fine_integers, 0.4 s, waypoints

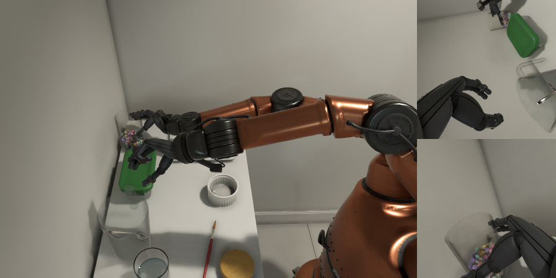R 788 -395 72, 92 17 -36, 18 -98 0, 81, tips 12 -20 98, 17 96 101, 3 99 100, -11 99 97. L 699 -20 251, 68 39 -62, -56 82 -10, 41, tips 13 -13 104, 20 -66 105, 6 -66 105, -8 -34 55. Camera 561 525 851, -2 -74 -68, -100 3 0
78805,-39452,7169,-25003,-2191,-17123,8060,1245,-1953,9803,1717,9555,10137,306,9901,10014,-1056,9918,9672,69881,-1959,25091,-7215,21249,2105,4065,1279,-1268,10411,1988,-6593,10471,557,-6594,10484,-816,-3359,5534

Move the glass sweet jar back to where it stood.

74287,-40283,9569,-25059,-2184,-17034,8060,1233,-2056,9792,1786,9880,9871,299,9897,10020,-1063,9923,9667,69852,-1975,25116,-7215,21244,2106,4080,1289,-1256,10412,1985,-6599,10468,554,-6601,10480,-815,-3363,5522
